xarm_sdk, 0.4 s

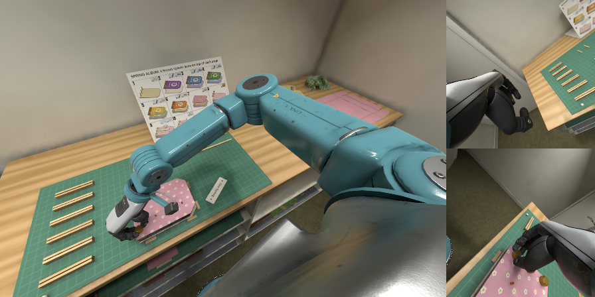R 385 55 56, 1 -1 -100, 9 100 -1, 9, tips 9 35 124, 25 57 125, 6 61 125. L 362 417 355, 0 0 -100, -100 0 0, 13, tips 17 -27 107, 17 -67 108, 6 -44 74. Base. Head -37 47. Camera 140 -47 519, 55 -41 -73, -60 -80 0
right.set_servo_cartesian([385.0, 55.1, 55.6, -179.5, 0.3, 175.0])
right.set_gripper_position(79)
right.move_thumb(9.2, 35.1, 123.5)
right.move_index(24.9, 57.1, 124.7)
right.move_middle(6.1, 60.9, 125.3)
left.set_servo_cartesian([361.5, 417.3, 355.2, 179.9, -0.2, -89.9])
left.set_gripper_position(117)
left.move_thumb(17.1, -26.9, 106.9)
left.move_index(17.3, -66.8, 108.0)
left.move_middle(6.3, -43.5, 74.0)
base.move(0.0, 0.0, 0.0)
head.move(-36.9, 47.1)

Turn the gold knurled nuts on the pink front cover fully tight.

right.set_servo_cartesian([385.3, 56.7, 54.6, -179.9, 0.1, 140.3])
right.set_gripper_position(0)
right.move_thumb(20.4, 56.7, 115.6)
right.move_index(22.0, 47.9, 121.5)
right.move_middle(5.4, 47.9, 119.3)
left.set_servo_cartesian([362.0, 416.9, 355.2, 179.9, -0.1, -89.9])
left.move_thumb(17.0, -27.0, 106.9)
left.move_index(18.2, -66.5, 108.0)
left.move_middle(6.3, -43.6, 74.2)
